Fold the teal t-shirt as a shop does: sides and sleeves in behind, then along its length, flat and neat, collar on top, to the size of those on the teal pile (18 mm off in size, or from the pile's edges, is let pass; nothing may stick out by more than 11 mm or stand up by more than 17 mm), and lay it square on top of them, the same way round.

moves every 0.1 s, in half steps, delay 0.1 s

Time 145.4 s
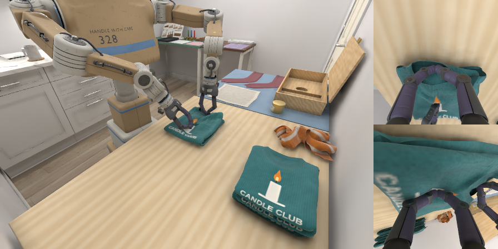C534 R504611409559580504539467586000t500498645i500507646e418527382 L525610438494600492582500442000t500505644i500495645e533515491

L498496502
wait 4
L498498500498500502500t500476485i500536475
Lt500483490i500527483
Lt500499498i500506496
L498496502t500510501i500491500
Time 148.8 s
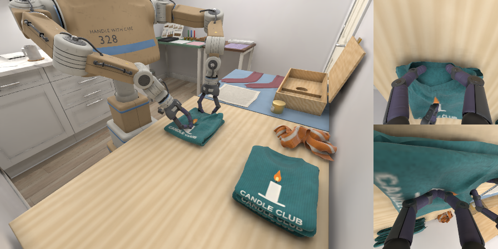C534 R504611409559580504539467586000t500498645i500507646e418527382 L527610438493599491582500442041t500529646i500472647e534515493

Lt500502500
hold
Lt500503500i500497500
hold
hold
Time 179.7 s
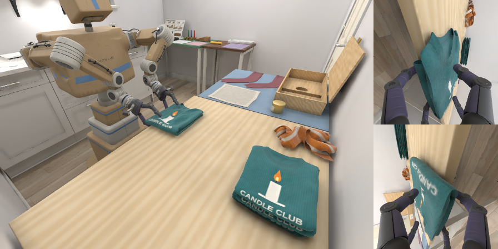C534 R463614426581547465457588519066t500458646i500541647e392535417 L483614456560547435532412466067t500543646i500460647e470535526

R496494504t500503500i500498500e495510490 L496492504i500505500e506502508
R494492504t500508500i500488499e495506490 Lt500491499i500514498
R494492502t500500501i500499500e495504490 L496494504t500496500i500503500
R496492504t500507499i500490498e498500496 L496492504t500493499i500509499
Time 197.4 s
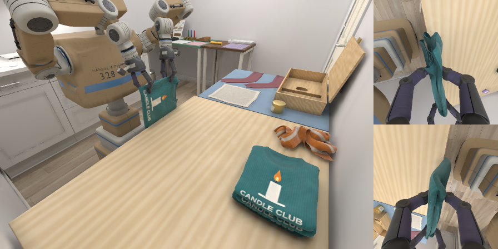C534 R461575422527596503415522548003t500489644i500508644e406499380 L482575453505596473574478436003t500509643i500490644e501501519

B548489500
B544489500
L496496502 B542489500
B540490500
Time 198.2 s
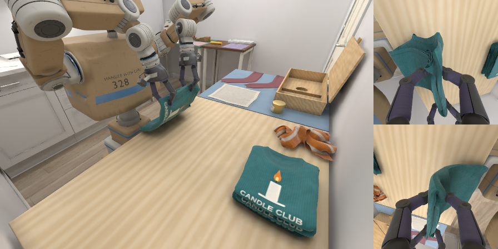C534 R484575395527596503415522548003t500489644i500508644e428499355 L506575427505596473574479436003t500509643i500490644e523501494

B516496500
B511497500
hold
hold
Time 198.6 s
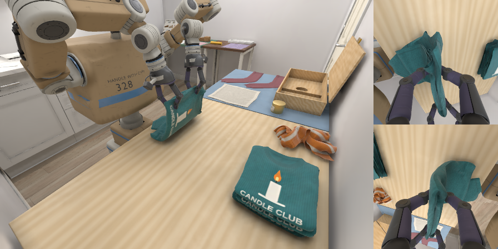C534 R488575390527596503415522548003t500489644i500508644e431499351 L510575422505596473574478436003t500509643i500490644e527501490

hold
hold
hold
hold
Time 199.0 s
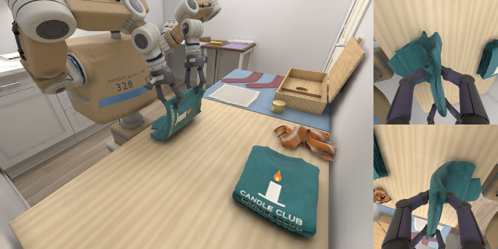C534 R488575391527596503415522548003t500489644i500508644e431499351 L510575422505596473574478436003t500509643i500490644e527501490

hold
hold
hold
hold
hold
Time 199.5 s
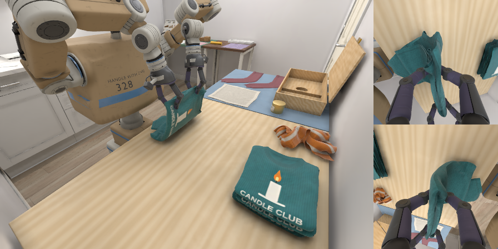C534 R488575391527596503415522548003t500489644i500508644e431499351 L510575422505596473574478436003t500509643i500490644e527501490

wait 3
R500500500 L500500500
R502504498 L502504498
R506508494502500502500 L506508494502500502500
R511514491504500504500 L511514491504500504500
R517520487504500506500 L517520487504500504500
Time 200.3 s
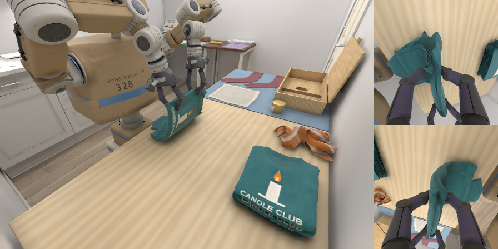C534 R490577389525597505415520548003t500489644i500508644e433501350 L512577420503597475574481436003t500509643i500490644e527503489

R519526485504500506500 L521526485504500506500
R521528483506500506500 L523528483506500506500
R523530481506500506500 L523530483506500506500
R523530481506500508500 L523530483506500508500
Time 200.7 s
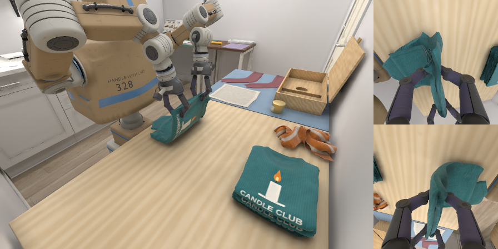C534 R495583386520598508414513549003t500489644i500508644e436506350 L516583417499598478575487435003t500509643i500490644e529507484

R523528483506500508500 L523530483506500508500
R523528483508502508500 L525530483506500508500
R523528483506502506500 L523528483506500506500
R521528483506500506500 L521526483506500506500
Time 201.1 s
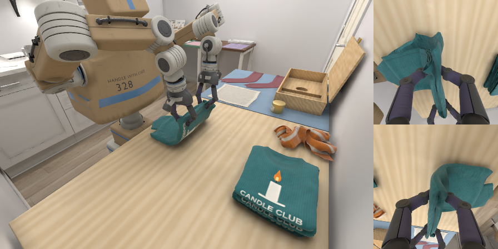C534 R500590382513598513413505550002t500489643i500508644e441511351 L522590413492598483575495434003t500509643i500490644e530512479

R521526483506500508500 L521526483506500508500
R521526483508500508500i500469480 L521526485506498508500
R521526485508500508500 L521526485506498508500
R519524485506500508500 L521524485508500508500
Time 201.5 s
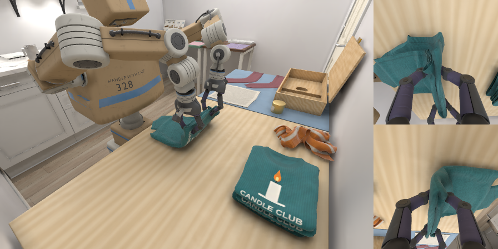C534 R505596379507598518413497549002t500489643i500508644e446516354 L526596410486598487576502435003t500509643i500490644e529516473

R519524485505500510500 L521524485508500508500
R519524485507500510500 L521524485508500508500
R519524485508502508500 L519524487507500510500
R517522487506502508500 L517522487505500510500
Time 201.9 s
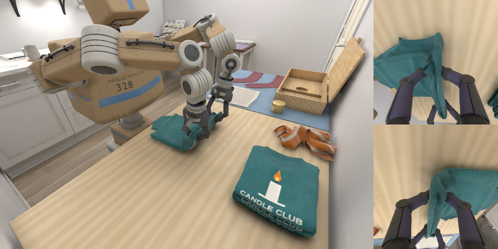C534 R509602375500597523414488549002t500489643i500508644e453522361 L531602407479597493575512435003t500509643i500490644e525521463

R515520489506500508500 L515520489506500508500
R513516491504500506500 L512516493506500506500
R508512492504500504500 L508510494504500504500
R504506496502500504500 L504504496502500502500
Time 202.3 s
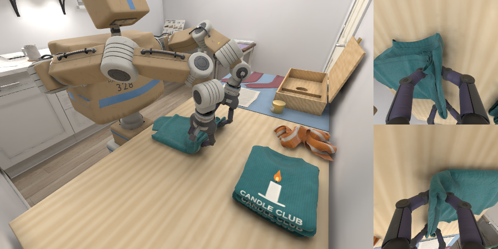C534 R513606373494596527415482549002t500489643i500508644e458530370 L534606404473596497574519435003t500509643i500490644e520527454

L500502498
R496500500500500500500 L498500502
hold
hold
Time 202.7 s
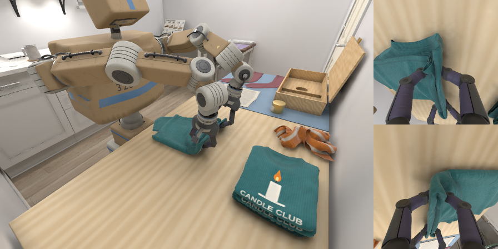C534 R513606373493596527415480548002t500489643i500508644e459531372 L535606404473596497574519435003t500509643i500490644e518528452

hold
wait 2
L496500506500500502500
R494498502
hold
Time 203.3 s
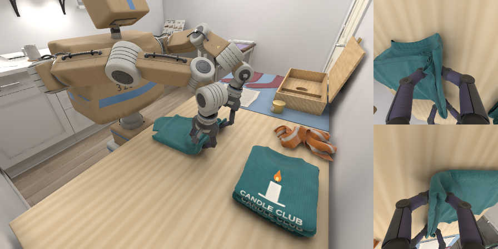C534 R513606373493596527415481548002t500489643i500508644e459531372 L535606404472596497574520435003t500509643i500490644e519528452

hold
R494498502
Rt500521489i500469481 Li500532480
Rt500515493i500478488 Lt500487493i500524487
Rt500502500i500496498 Lt500500499i500506498
Rt500492502i500510502 Lt500510503i500492502
Rt500491502i500512502 Lt500511503i500490502
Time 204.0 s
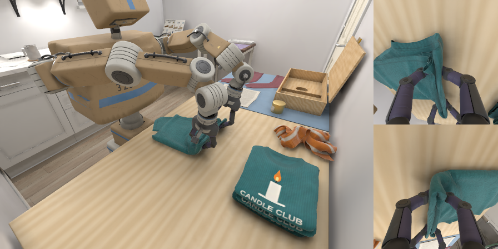C534 R513606373493596527415481549007t500486645i500510645e459531372 L535606404472596497574520435007t500513644i500489645e519528452

Rt500491502i500512503 Lt500510503i500488503
Rt500496501i500506501 Lt500504501i500494501
Rt500499500i500501500 Lt500499500i500499500
Rt500499500i500501500 Lt500501500i500499500
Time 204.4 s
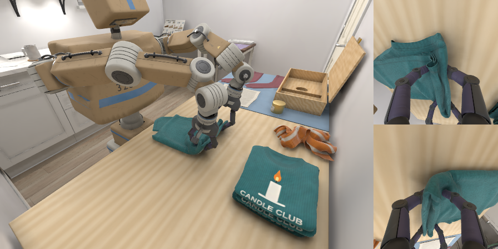C534 R513607373493596527415480549025t500479646i500520646e459531372 L535606404472596497574520435025t500521646i500480647e519528452

L496496502500500498500
R496496502498500496500t500497500i500504500 L498496502498500496500t500504500i500496500
R498496500496500494500 L498496502494498494500
R500494498494500492500t500496500i500505500 L500496500492498492500t500504500i500495500
R502494498492500492500 L502496500495500490500
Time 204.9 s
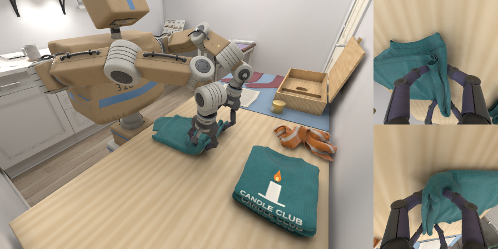C534 R514606372496597525414484549031t500476646i500524647e458530370 L535606403475597495575516436032t500525647i500476647e521527455

R502494498493500490500t500496500i500504500 L502496498495500490500t500504500i500496500
R500496496493500490500t500497500i500503500 L500494498495500490500i500497500
R500496496494500492500t500495500i500505500 L502494500492500492500t500504500i500496500
R502494498494500492500 L502494498492500492500
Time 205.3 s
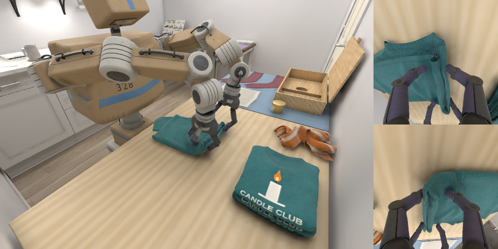C534 R515606371503598520413492549040t500471646i500528647e456527366 L536606402482598491575508435041t500529647i500472647e524525459

R502494500493500490500t500496500i500505500 L502496498493500490500t500504500i500495500
R502494498493500490500i500503500 L502494498495500490500
R502494498495500490500t500496500i500504500 L502494498495500490500t500504500i500495500
R502496498494500492500 L502494498492500492500
